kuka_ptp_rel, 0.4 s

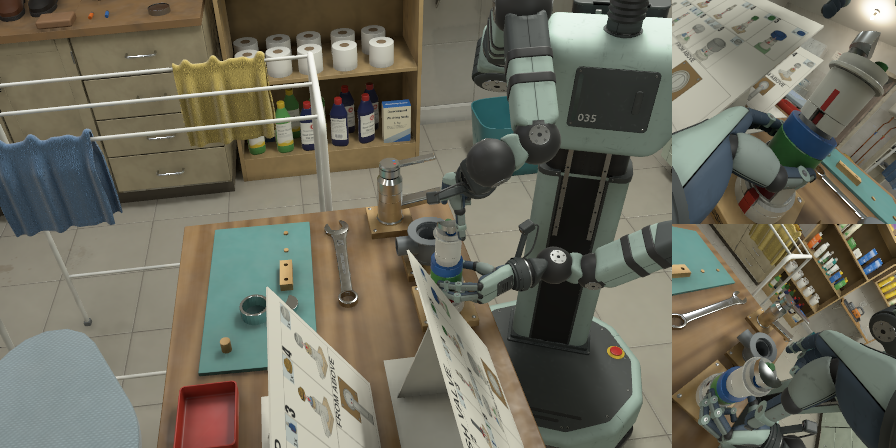R joints 137 -6 12 90 67 -77 106, 417 -243 241, -2 -2 -100, -90 -44 2, 60, tips 12 -9 104, 13 89 104, 5 36 67, -9 34 56. L joints 66 -3 49 82 -48 26 -22, 407 -244 92, -12 -99 -8, -99 12 -2, 51, tips 16 -8 105, 20 -73 107, 6 -72 105, -9 -37 47. Torso joints 741. Base. Camera 1326 -134 950, -74 -26 -62, -29 95 -6

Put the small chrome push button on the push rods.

R: PTP_REL {A1 0.94, A2 -1.39, A3 -1.61, A4 -0.25, A5 -0.19, A6 -1.42, A7 -1.88}
R: GRIP(59.6)
R: SET_middle({middle_x 0.0, middle_y -0.7, middle_z -3.2})
L: GRIP(36.8)
